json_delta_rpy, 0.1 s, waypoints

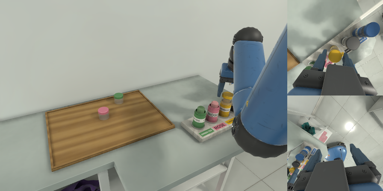R 637 -213 205, 0 0 -100, -17 -99 0, 94. L 538 119 122, 25 -5 -97, -22 -98 0, 53. Base. Camera -103 397 475, 86 6 -51, 8 -100 1

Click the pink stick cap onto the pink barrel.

{"right": {"position": {"x": -0.1, "y": 0.4, "z": 0.4}, "rotation": {"roll": 0.0, "pitch": 0.0, "yaw": 0.7}}, "left": {"position": {"x": -0.8, "y": 9.1, "z": 23.9}, "rotation": {"roll": -0.1, "pitch": 0.6, "yaw": -0.1}}, "base": {"forward": -0.3, "left": -0.6, "turn_left": 0.0}}
